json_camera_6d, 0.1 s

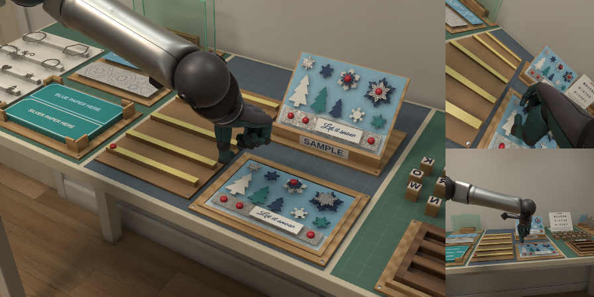R 25 14 997, 2 82 57, 54 -49 68, 9, tips 18 30 106, 18 64 108, 6 43 74, -10 40 66, -22 39 59. Base. Camera 644, -2 -81 -58
{"arm": {"position": [0.025, 0.014, 0.997], "rotation": [-0.839, -0.301, 0.453, 0.543, -0.490, 0.681], "gripper": 0.009, "thumb": [0.018, 0.030, 0.106], "index": [0.018, 0.064, 0.108], "middle": [0.006, 0.043, 0.074], "ring": [-0.010, 0.040, 0.066], "little": [-0.022, 0.039, 0.059]}, "base": [0.000, 0.000, 0.000]}

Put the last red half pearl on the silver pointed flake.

{"arm": {"position": [-0.050, -0.006, 1.019], "rotation": [-0.839, -0.304, 0.451, 0.543, -0.505, 0.671], "gripper": 0.009, "thumb": [0.018, 0.030, 0.107], "index": [0.017, 0.064, 0.108], "middle": [0.007, 0.044, 0.074], "ring": [-0.010, 0.040, 0.066], "little": [-0.021, 0.039, 0.058]}, "base": [0.000, 0.000, 0.000]}
